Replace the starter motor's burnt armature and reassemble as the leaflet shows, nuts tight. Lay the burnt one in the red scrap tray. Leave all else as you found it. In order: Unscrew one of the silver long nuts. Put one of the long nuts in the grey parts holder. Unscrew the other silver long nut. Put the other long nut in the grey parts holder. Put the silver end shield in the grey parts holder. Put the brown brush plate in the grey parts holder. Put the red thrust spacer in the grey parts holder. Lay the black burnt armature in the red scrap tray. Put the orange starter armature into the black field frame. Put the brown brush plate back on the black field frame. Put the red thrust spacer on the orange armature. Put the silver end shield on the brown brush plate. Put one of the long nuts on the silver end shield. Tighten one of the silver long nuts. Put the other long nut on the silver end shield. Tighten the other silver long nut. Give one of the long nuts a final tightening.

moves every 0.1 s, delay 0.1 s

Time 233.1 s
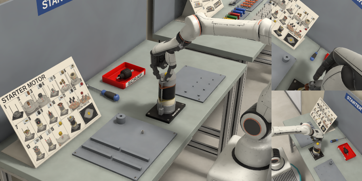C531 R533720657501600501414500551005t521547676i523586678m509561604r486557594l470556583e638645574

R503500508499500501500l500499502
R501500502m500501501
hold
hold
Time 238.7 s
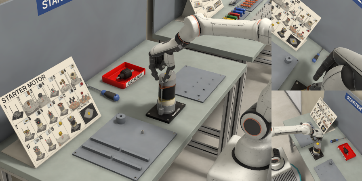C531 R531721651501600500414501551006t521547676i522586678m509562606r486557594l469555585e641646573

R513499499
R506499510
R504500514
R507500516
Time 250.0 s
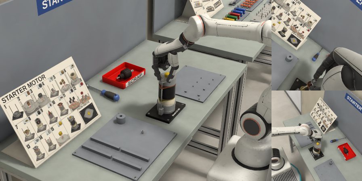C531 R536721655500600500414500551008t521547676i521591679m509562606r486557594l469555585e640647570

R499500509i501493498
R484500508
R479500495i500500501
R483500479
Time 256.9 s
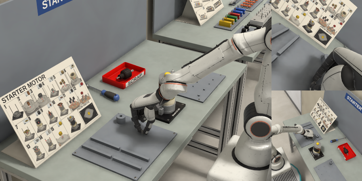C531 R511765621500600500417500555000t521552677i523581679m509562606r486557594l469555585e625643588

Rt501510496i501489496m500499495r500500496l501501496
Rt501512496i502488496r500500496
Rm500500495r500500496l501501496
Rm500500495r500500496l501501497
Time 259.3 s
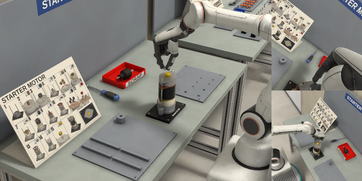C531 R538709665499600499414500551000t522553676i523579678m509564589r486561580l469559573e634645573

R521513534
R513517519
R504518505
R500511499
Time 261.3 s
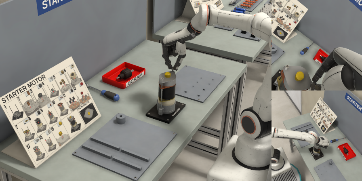C531 R545719676500600500414500552000t522553676i523579678m509564589r486561580l469559573e629644577

R501503500
R501503500
R500502499
R500499499
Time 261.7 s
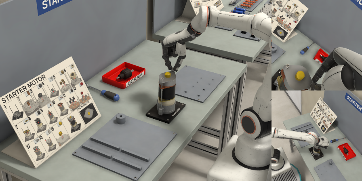C531 R545720676500600500414500552000t521553676i523579678m509564589r486561580l469559573e629644577

hold
hold
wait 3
R500500499500510500500
R500500499500521500500
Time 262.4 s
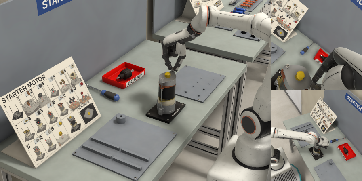C531 R545720676500600500417500556000t521553676i523579678m509564589r486561580l469559573e630644576

R500499499500525500500
R500499499500524500500
R500499499501524500500
R500499499501524499500
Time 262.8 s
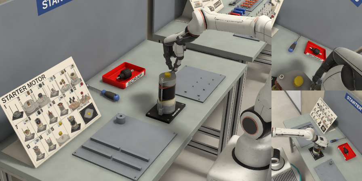C531 R545720676500600499440500580000t521553676i523579678m509564589r486561580l469559573e634645574

R500499499500524499500
R500499500500524500500
R500499500500527499500
R499499499501532499500
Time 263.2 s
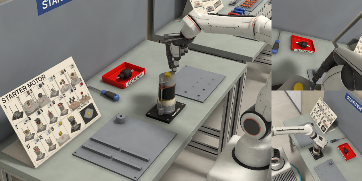C531 R545720676499600499479501598000t521554676i523580678m509564589r486561580l469559573e634644578

R499499500501537499500
R500499500500541499500t504510497
R499499500499546499500
R499500500499549499500
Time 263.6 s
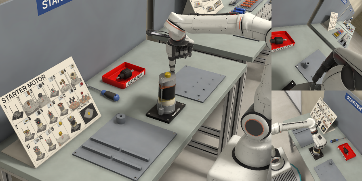C531 R545720676498600500541501591000t522553676i523579678m509564589r486561580l469559573e623643588

R499500500499550498500
R499500500499546498500t502508498i501492498
R499500501499527498500t500502499i500498499
R500499501499503499500t500499500i500501500
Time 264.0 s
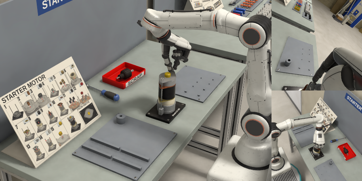C531 R545720676500600501586500550000t522553676i523580678m509564588r486561580l469559573e606645599

R501500501499476499500t500498500
R501500500499456499500t500498500i500501500
R501499499500450500500t500497500i499502500
R501498499500449501500t500496500i499504500
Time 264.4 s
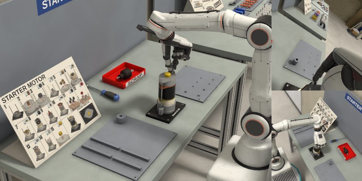C531 R545720676501600499556500583001t522551676i523582678m509564589r486561580l469559572e614643594

R501498499500454502500
R501498499501459502500t500499500m500499502r500499502l500499502
R501499500501462502500m500500503r500500505l500499504
R501499500501468502500t500499500i500501500m500498510r500498505l500498504
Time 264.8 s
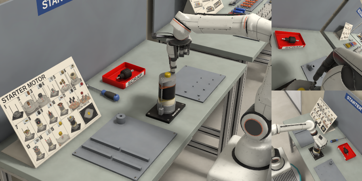C531 R545720676502600499484502599005t522548676i522586678m509564590r486560582l469558574e633644580

R501498500501473502500m500499506r500498509l501498508
R501498500500475502500m500499510l501498506
R502499501500476502500m499500508r500499507l500500504
R501499501500477502500r500500503l501500502
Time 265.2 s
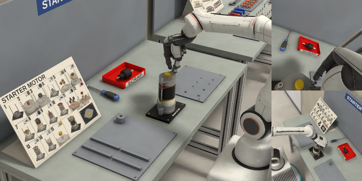C531 R545720676502600499450502587006t522547676i522586678m509562599r486558590l469556582e635645576

R501499501500476501500r500500502l501500502
R501499501500476501500m500500502r500499502
R501499501500477501500l500499502
R501500503500481501500
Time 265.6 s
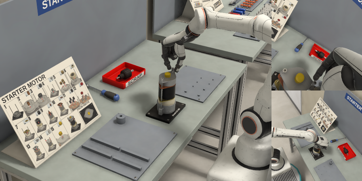C531 R545720676501600500419501559006t522547676i522586678m509562605r486557594l470556584e631644575

R503501510499489501500
R505500513
R504500508l501500500
R501500502500501501500
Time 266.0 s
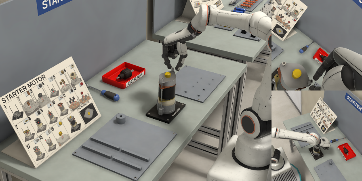C531 R546720680501600500414501551006t522547676i522586678m509562605r486557594l469555585e627643579

hold
hold
R493499487
R487499475
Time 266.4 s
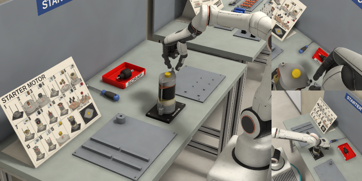C531 R545720678500600500414500552006t522547676i522586678m509562605r486557594l470555585e628644578

R499499475
R513499485
R513499499
R506500510
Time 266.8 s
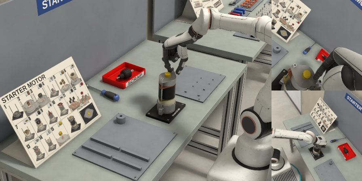C531 R547720671500600501414499552006t522547676i522586678m509562605r486557594l470555585e632645572

R504501514
R507500514
R512500513i499498499
R512500509
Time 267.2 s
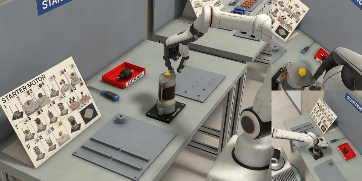C531 R549720676500600500414500551008t522547676i522590679m509562606r486557594l470555585e630644575

R499500508i500494498
R485500507i500496499
R480500494i500499500
R484500479i500501501
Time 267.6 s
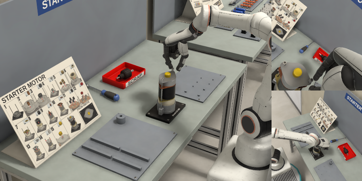C531 R545721678500600499414501552005t522547676i522585678m509562606r486557594l470555585e628644578

R499499477
R513499484
R514499499
R507499510
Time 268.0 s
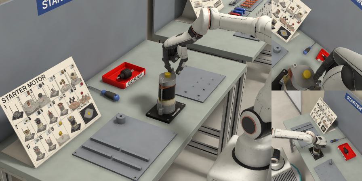C531 R547720671500600501414499552006t522547676i522586678m509562606r486557594l470555585e632645572

R503500514
R506500515
R512500514
R513500510i499496498
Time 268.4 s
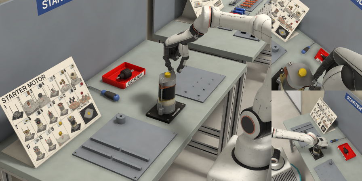C531 R549720676500600500414500551008t522547676i522591679m509562606r486557594l470555585e630644575

R500500508i500495498
R485500507i500496498
R479500494i500499500
R483500479i500501501
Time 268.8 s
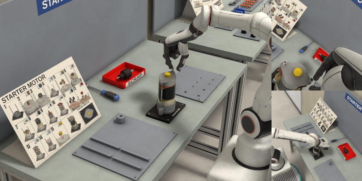C531 R545720678500600499414501552006t522547676i522585677m509562606r486557594l470555585e628644578

R499499476
R514499485
R514499499
R506499510
